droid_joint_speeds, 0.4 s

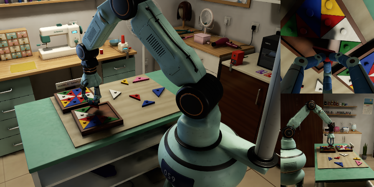R joints 81 36 99 8 44 -1, 70 -517 91, 0 0 -100, 7 -100 0, 10, tips 0 -12 147, 11 7 147, -12 7 146. Torso joints 301. Base. Camera 592 374 672, -60 -65 -48, -73 69 -1

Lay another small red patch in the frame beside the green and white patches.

[-0.08, 0.10, -0.10, 0.00, -0.01, -0.22, 1.00, 0.000, 0.002, -0.001, -0.003, -0.002, -0.003, 0.000, -0.002, 0.000, 0.000, 0.000, 0.000, 0.000]
